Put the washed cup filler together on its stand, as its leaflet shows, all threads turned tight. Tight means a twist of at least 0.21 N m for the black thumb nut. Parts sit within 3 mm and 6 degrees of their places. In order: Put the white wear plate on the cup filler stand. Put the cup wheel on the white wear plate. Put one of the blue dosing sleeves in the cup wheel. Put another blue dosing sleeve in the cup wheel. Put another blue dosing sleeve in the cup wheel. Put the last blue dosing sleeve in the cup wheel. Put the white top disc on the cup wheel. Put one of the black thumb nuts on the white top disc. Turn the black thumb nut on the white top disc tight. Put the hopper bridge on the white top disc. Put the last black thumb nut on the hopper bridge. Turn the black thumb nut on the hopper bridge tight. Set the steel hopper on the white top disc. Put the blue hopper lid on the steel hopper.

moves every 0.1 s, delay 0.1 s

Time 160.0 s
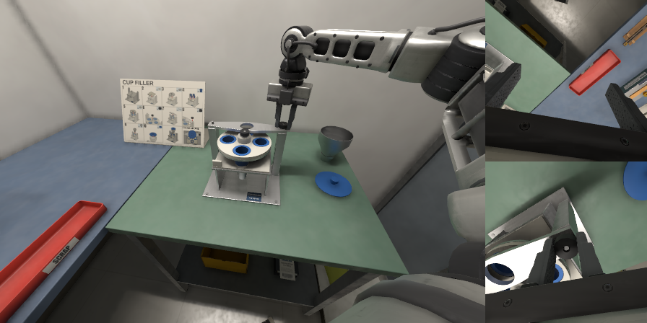C540 R532559366501600501586500450027e582508314 L434496269500600500407500463110e401470211 E478540

R499500496500553501500
R499500497500553501500
R499500497500553501500
R498500497500553501500e500494498
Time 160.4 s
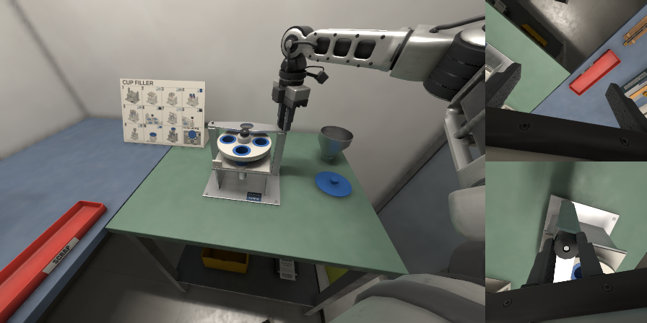C540 R532559366500600500525500403027e582507314 L434496269500600500407500463110e401470211 E478540

R498500498500553501500
R498500498500549501511
R498500498500531501500
R499500499500512500500
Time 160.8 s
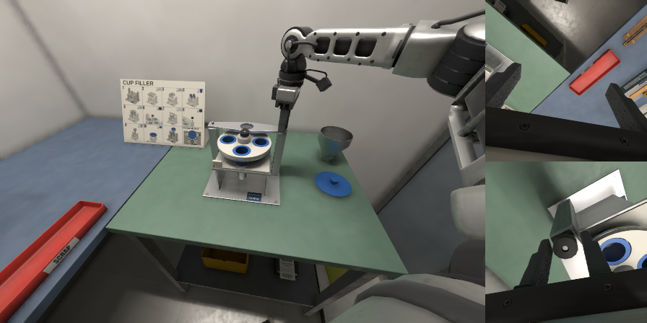C540 R532560366500600500455500411038e582505314 L434496269500600500407500463110e401470211 E478540

hold
hold
hold
R500500500500478500500
R500500500500456500500
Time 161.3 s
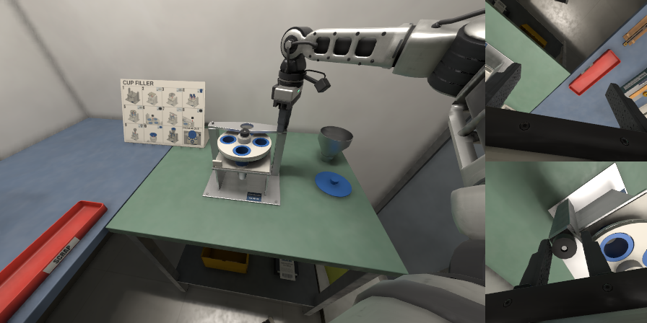C540 R532560366500600500451500413038e582505314 L434496269500600500407500463110e401470211 E478540

R501501500500447500500
R501500500500447500500e501502500
R500500500500447500500
R499500500500447500500
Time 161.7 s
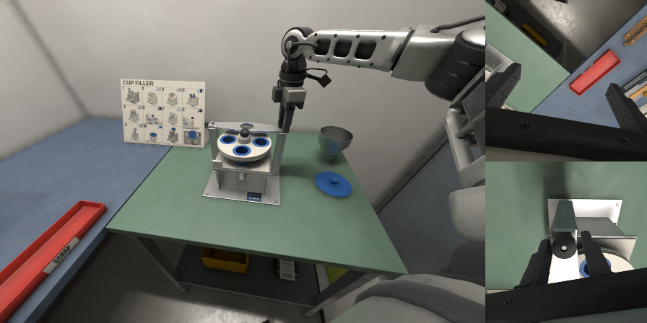C540 R532560366500600500519500402038e582507314 L434496269500600500407500463110e401470211 E478540

R500500500500447500500
R501500501500446500500
R501500500500446500500
R500500500500447500500e500501500
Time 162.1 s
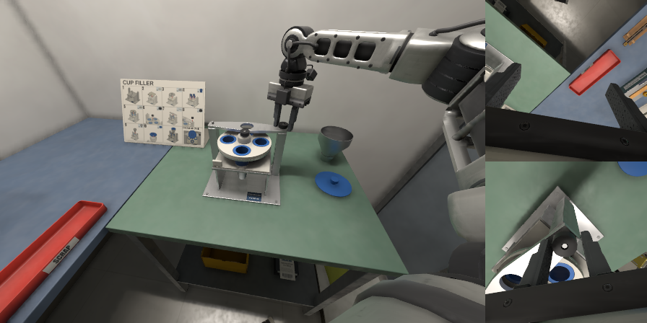C540 R532559366500600500583500444038e582508314 L434496269500600500407500463110e401470211 E478540

R500500500500447500500
R499500500501447500500
R500501500500447500500
R500500500500446500500
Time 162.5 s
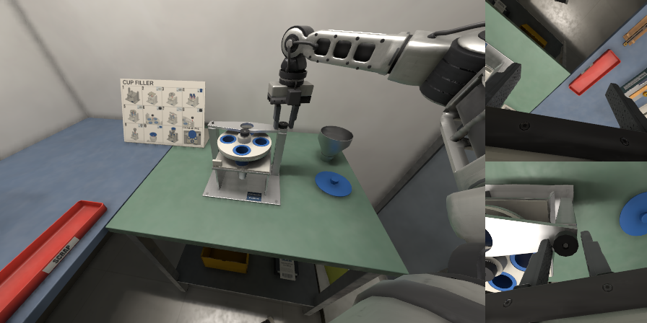C540 R532559366500600500598500519038e583510315 L434495269500600500407500463110e401470211 E478540

R500500500500446500500e501502500
R500500500500447500500
R500500500500447500500
R500500500500447500500
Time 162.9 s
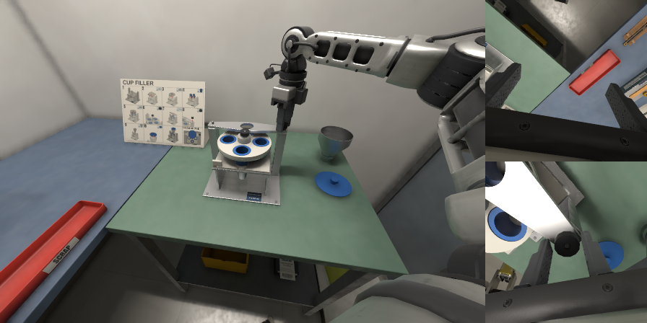C540 R532560366500600500556500583038e583511315 L434495269500600500407500463110e401470211 E478540

R500500500500447500500e500500500
R500500500500447500500
R499499500500446500500
R500500500500446500500
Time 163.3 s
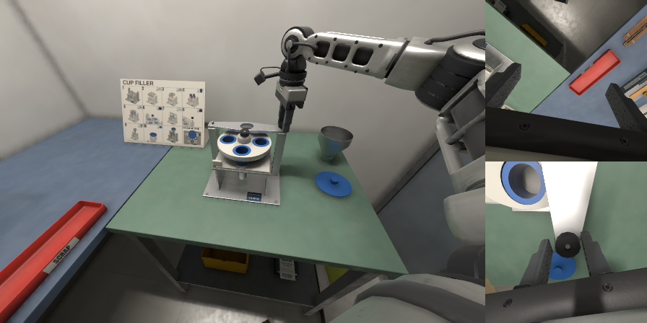C540 R532559366500600500481500598038e583512315 L434496269500600500407500463110e401470211 E478540

R500500500500447500500
R500501500500447500500
R500500500500447500500e501500499
R500500500500447500500
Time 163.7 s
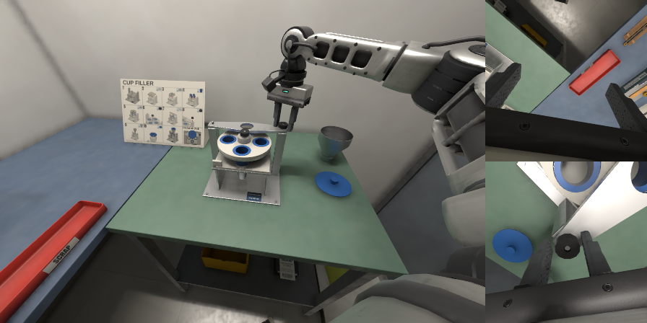C540 R532560366500600500417500555038e583514316 L434496269500600500407500463110e401470211 E478540

R500500500500447500500
R500500500500450500500
R500500500500468500500
R501500500500488500500
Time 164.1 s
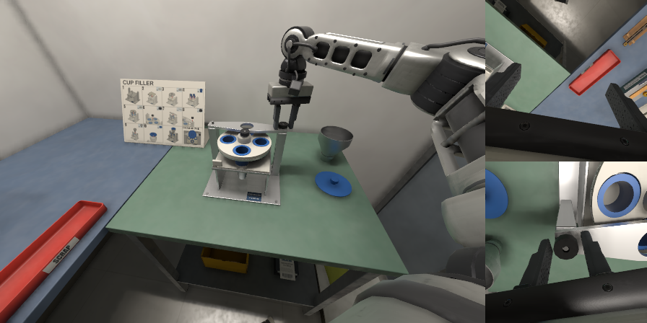C540 R532559366500600500402500482038e583514316 L434495269500600500407500463110e401470211 E478540

R500500500
R500500500500500500484
hold
hold
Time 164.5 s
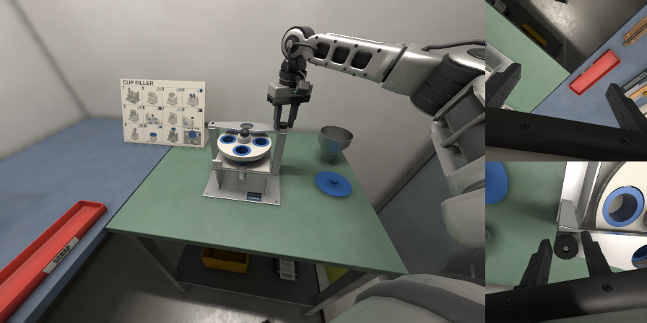C540 R532559366500600500404500472029e583514316 L434495269500600500407500463110e401470211 E478540

hold
R500500500500504500493
R500500500500522500500
R500500500500542500500e500496499
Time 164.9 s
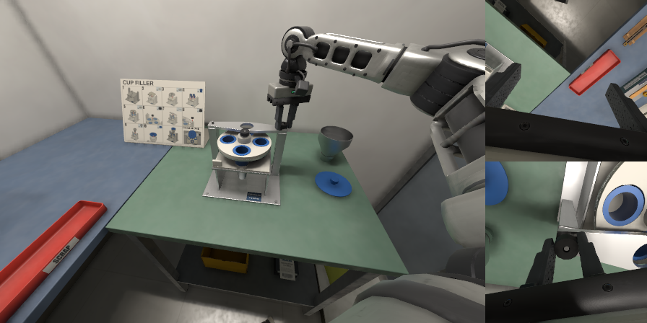C540 R532559366500600500403500477029e583514316 L434495269500600500407500463110e401470211 E478540

R500500500500552500500
R500500500500553500500
R500500500500553500500
R501500500500553500500
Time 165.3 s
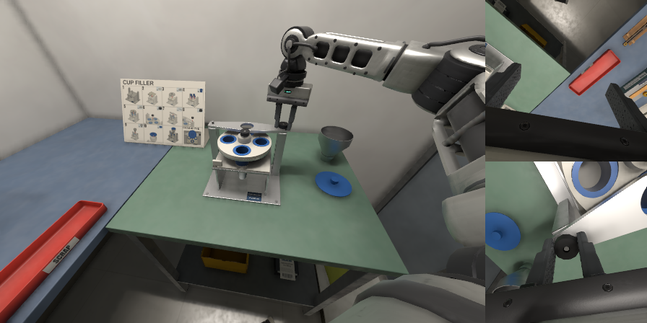C540 R532559366500600500413500549029e583513316 L434495269500600500407500463110e401470211 E478540

R501500500500554500500e500496499
R501500500500554500500
R502500499500553500500
R502500499500553500500
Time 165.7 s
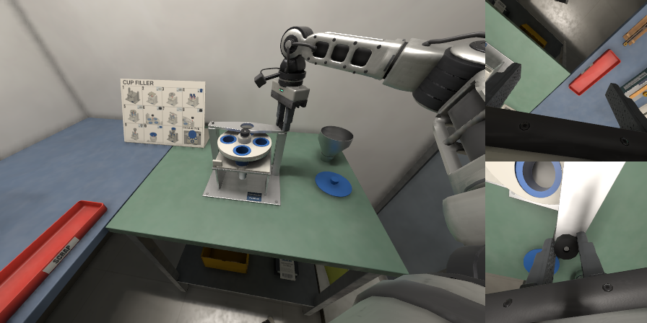C540 R531560366500600500473500596029e583512315 L434496269500600500407500463110e401470211 E478540

R502500498500554500500e502496498
R502500498500554500500
R502500498500553500500
R502500497499553500500
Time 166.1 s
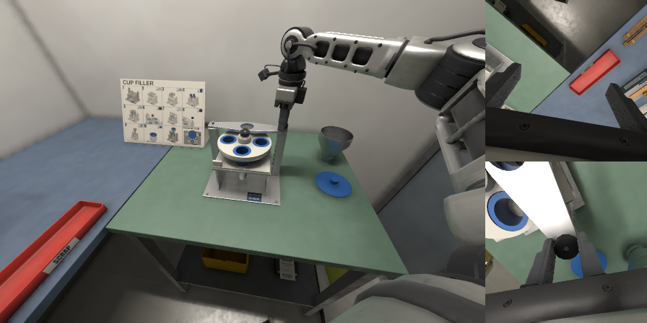C540 R531560366500600501549500587029e583511315 L434496269500600500407500463110e401470211 E478540

R502500497499553500500e501496498
R502500496499553500500
R501500496499554500500
R501500496499554500500
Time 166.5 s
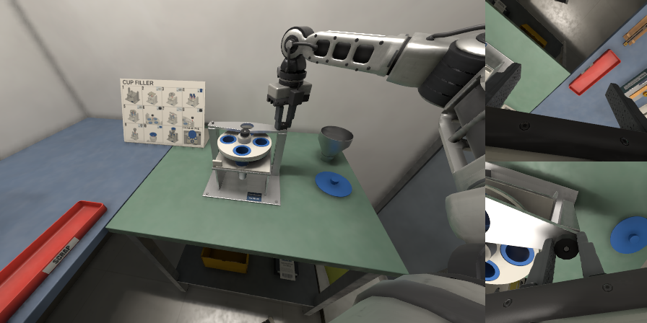C540 R532560366500600501596500527029e583510314 L434496269500600500407500463110e401470211 E478540

R500500496499553501500e501496498
R500500496499553501500e501496498
R500500496499553501500e501496498
R499500496499553501500e500496499
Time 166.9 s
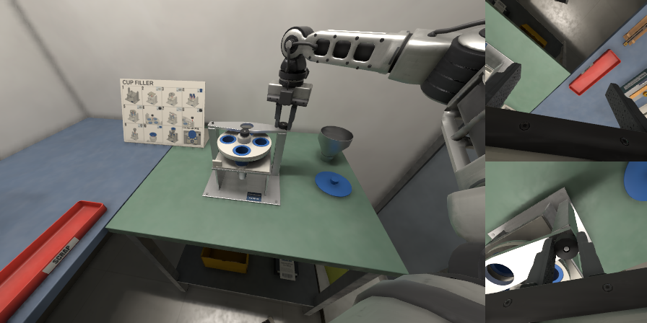C540 R532560366500600501587500450029e582508314 L434496269500600500407500463110e401470211 E478540

R499500496499553501500e500496499
R499500496499553501500e500497499
R498500497499553501500e500496498
R498500497499553501500
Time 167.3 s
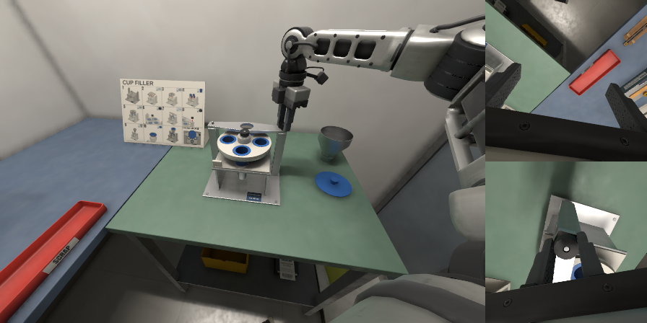C540 R532560366500600501526500403029e582507314 L434496269500600500407500463110e401470211 E478540

R498500498500553501500
R498500498500549501510
R498500498500531501500
R499500499500512500500
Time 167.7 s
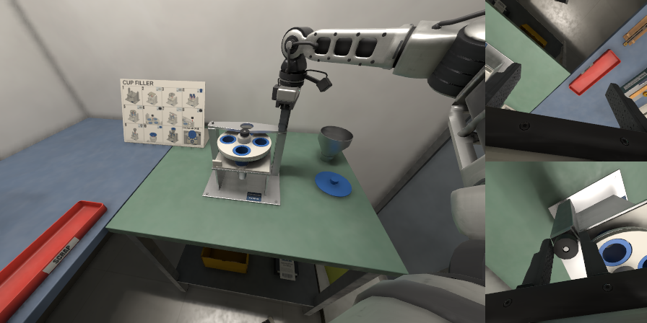C540 R532560366500600500455500411039e582505314 L434496269500600500407500463110e401470211 E478540

hold
hold
hold
R499500500500478500500
R499500500500456500500
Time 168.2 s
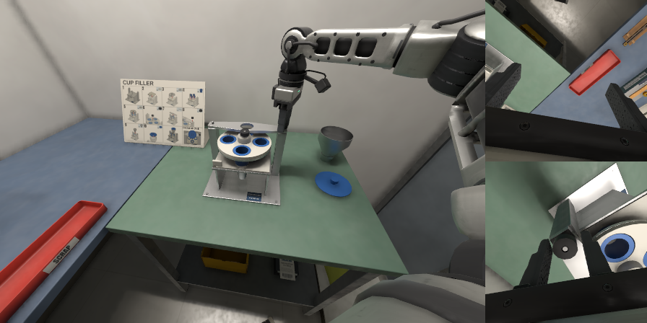C540 R532560366500600500451500413039e582505314 L434496269500600500407500463110e401470211 E478540

R500501500500447500500
R501501500500447500500e501502500
R501500500500447500500
R500499500500447500500
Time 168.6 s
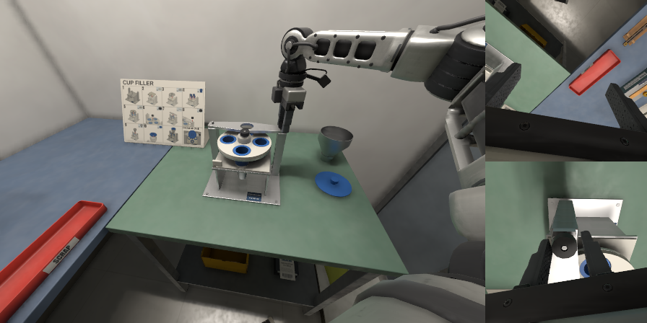C540 R532560366500600500519500402039e582507314 L434496269500600500407500463110e401470211 E478540

R500500500500447500500
R500501500500446500500
R500500500500446500500
R500500500500447500500e500501500
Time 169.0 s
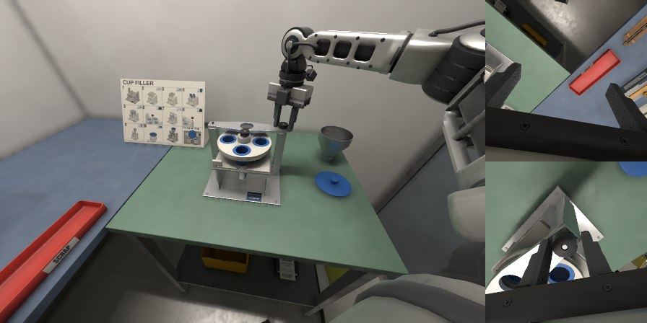C540 R532560366499600500583500444039e583509314 L434495269500600500407500463110e401470211 E478540

R500500500501447500500
R500499500501447500500
R500500500500447500500
R500500500500447500500
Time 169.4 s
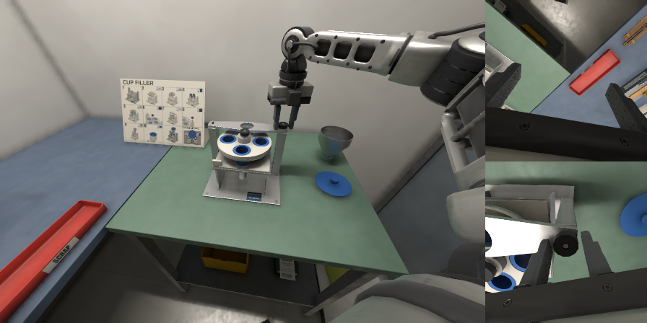C540 R532560366500600500598500519039e583510315 L434495269500600500407500463110e401470211 E478540

R500501500500447500500
R500500500500446500500e500500500
R500500500500446500500
R499500500501447500500
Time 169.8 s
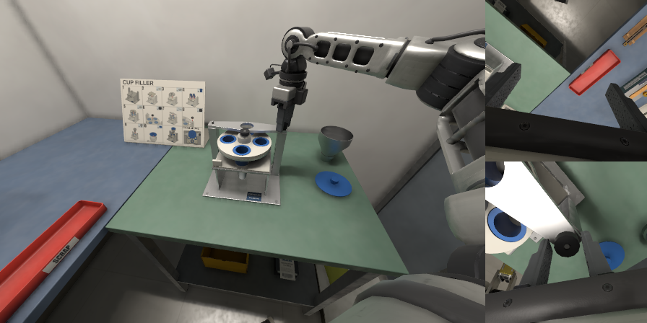C540 R532560366500600500556500583039e583511315 L434495269500600500407500463110e401470211 E478540

R500500500501447500500
R500500500500447500500
R500500500500447500500
R500500500500447500500e500500500
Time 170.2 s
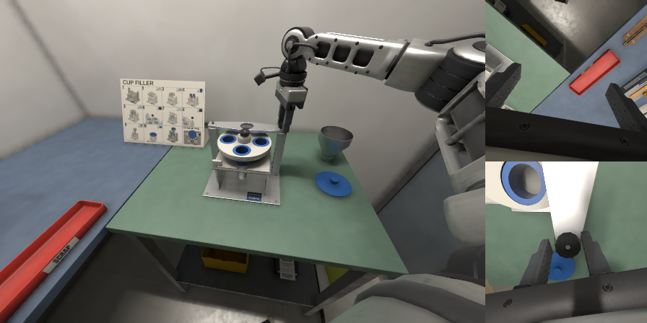C540 R532560366499600500480500598039e583513315 L434495269500600500407500463110e401470211 E478540

R500500500500447500500
R500500500500447500500
R500501500500446499500
R500500500500446500500
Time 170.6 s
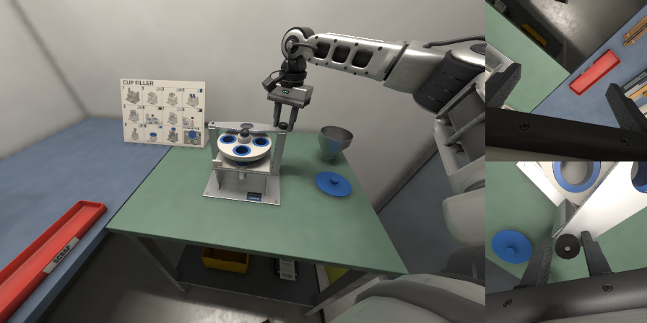C540 R532560366499600500417500556039e583513316 L434495269500600500407500463110e401470211 E478540

R500499500500447500500e500500500
R501500500500451500500
R500500500500469500500
R500501500500488500500
